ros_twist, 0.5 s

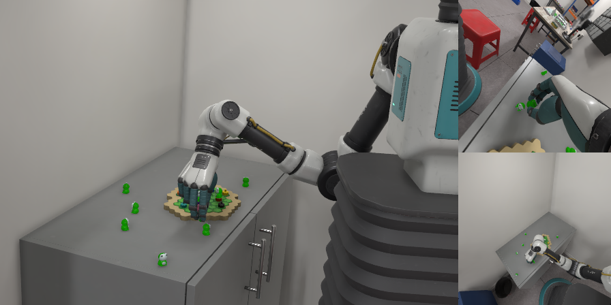R 438 -172 53, 1 0 -100, 28 96 0, 9, tips 15 34 124, 24 59 125, 6 56 125, -10 40 59, -21 40 54. Base. Camera 390 1076 607, 0 -95 -31, -100 -2 7

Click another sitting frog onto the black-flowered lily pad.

twist: {linear: {x: -0.070, y: -0.224, z: 0.001}, angular: {x: 0.01, y: 0.01, z: -0.37}}
gripper: {position: 0.000}
thumb: {thumb_x: 0.000, thumb_y: 0.002, thumb_z: -0.001}
index: {index_x: 0.000, index_y: -0.002, index_z: -0.001}
middle: {middle_x: -0.001, middle_y: -0.002, middle_z: -0.001}
ring: {ring_x: 0.000, ring_y: 0.002, ring_z: -0.004}
little: {little_x: -0.001, little_y: 0.003, little_z: -0.005}
cmd_vel: {linear: {x: 0.000, y: 0.000}, angular: {z: 0.000}}
